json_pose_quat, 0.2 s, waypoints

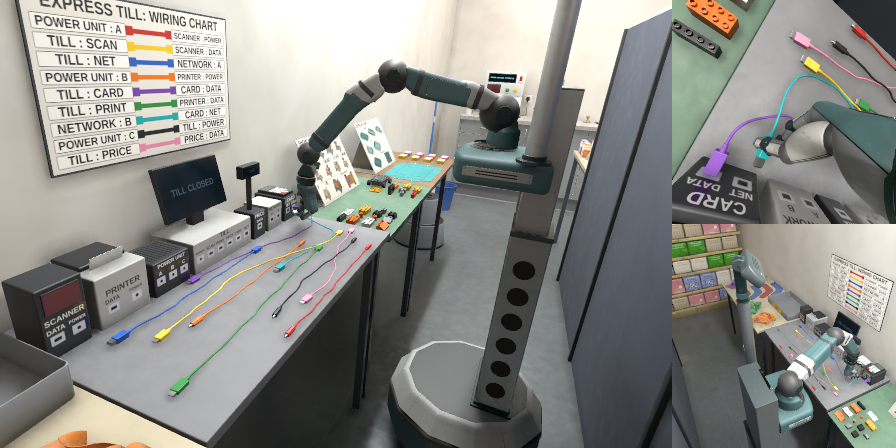R 652 181 837, 64 -12 -76, -73 20 -65, 0, tips 47 37 121, 21 40 117, 5 36 70. Base. Camera -40 1382 1343, 38 -85 -36, -90 -43 5
{"arm": {"position": [0.652, 0.181, 0.837], "rotation": [0.230, -0.575, 0.741, -0.260], "gripper": 0.000, "thumb": [0.047, 0.037, 0.121], "index": [0.021, 0.040, 0.117], "middle": [0.005, 0.036, 0.070]}, "base": [0.000, 0.000, 0.000]}

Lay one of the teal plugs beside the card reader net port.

{"arm": {"position": [0.650, 0.194, 0.831], "rotation": [0.189, -0.545, 0.774, -0.261], "thumb": [0.031, 0.046, 0.122], "index": [0.022, 0.042, 0.119]}}
